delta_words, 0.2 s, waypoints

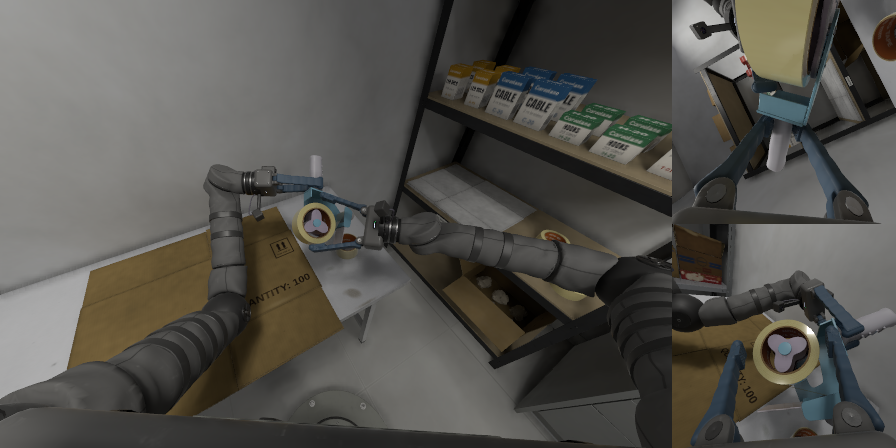R -41 410 397, -96 11 25, 18 -45 88, 124. L -51 381 513, 99 10 9, -13 81 57, 21. Camera 677, 0 72 69, 100 0 0

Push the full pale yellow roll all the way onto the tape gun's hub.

R right 20 up 32 near 20 cw 1 L up 1 tipaway 0 close 21
